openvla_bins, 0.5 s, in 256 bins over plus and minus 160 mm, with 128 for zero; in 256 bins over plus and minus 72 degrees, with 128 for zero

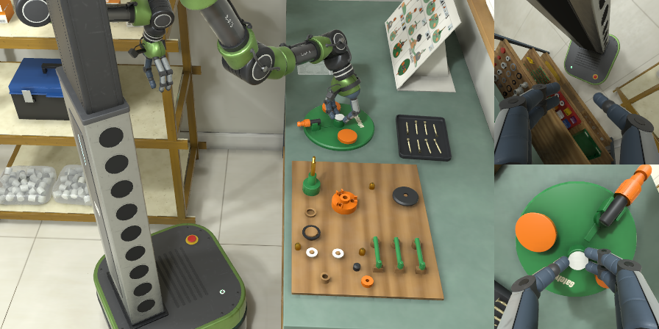R 285 -149 1919, -3 72 69, -78 -45 43, 22, tips 0 -19 145, 12 20 147, -12 19 146. L -272 -245 1932, 10 93 35, -63 -21 75, 49, tips 0 34 146, 12 -32 146, -12 -33 147. Base. Camera 2118, -1 -72 -69

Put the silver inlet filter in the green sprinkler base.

128 128 128 128 128 128 57 128 118 130 128 137 130 128 137 130 128 128 128 128 128 128 101 128 128 128 128 128 128 128 128 128 128 128 128
